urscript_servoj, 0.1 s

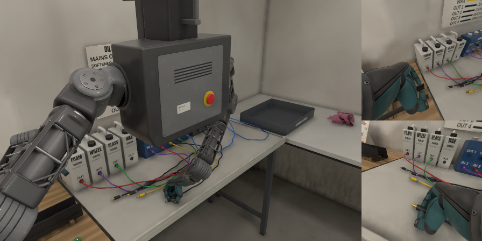R joints 28 44 -121 110 -43 -62 141, 152 -83 -6, -2 40 -92, 100 3 -1, 4, tips 19 32 105, 19 57 106, 6 43 74, -10 40 66. L joints -50 51 24 141 60 -57 29, 301 273 248, -20 -41 -89, -98 8 18, 11, tips 17 -29 106, 17 -66 108, 7 -43 74, -10 -40 66. Torso joints 546. Base. Camera -588 515 789, 68 -62 -39, -69 -73 -3
servoj([0.4842, 0.7598, -2.1128, 1.9246, -0.7581, -1.0806, 2.4530]) # right
rq_move(246) # right
set_thumb([0.019, 0.032, 0.105]) # right
set_index([0.019, 0.057, 0.106]) # right
set_middle([0.006, 0.043, 0.074]) # right
set_ring([-0.010, 0.040, 0.066]) # right
servoj([-0.8677, 0.8926, 0.4227, 2.4598, 1.0514, -0.9918, 0.5121]) # left
rq_move(227) # left
set_thumb([0.017, -0.029, 0.106]) # left
set_index([0.017, -0.066, 0.108]) # left
set_middle([0.007, -0.043, 0.074]) # left
set_ring([-0.010, -0.040, 0.066]) # left
set_torso([0.546])
set_base([0.000, 0.000, 0.0000])

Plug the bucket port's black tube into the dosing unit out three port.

servoj([0.4778, 0.7532, -2.1139, 1.9073, -0.7586, -1.0770, 2.4599]) # right
rq_move(255) # right
set_thumb([0.020, 0.050, 0.096]) # right
set_index([0.022, 0.042, 0.097]) # right
set_middle([0.006, 0.043, 0.071]) # right
set_ring([-0.010, 0.040, 0.063]) # right
servoj([-0.8698, 0.8918, 0.4266, 2.4618, 1.0532, -0.9938, 0.5118]) # left
rq_move(226) # left
set_thumb([0.016, -0.029, 0.106]) # left
set_index([0.017, -0.065, 0.108]) # left
set_middle([0.007, -0.044, 0.073]) # left
set_ring([-0.010, -0.040, 0.065]) # left
set_base([0.000, 0.000, 0.0003])
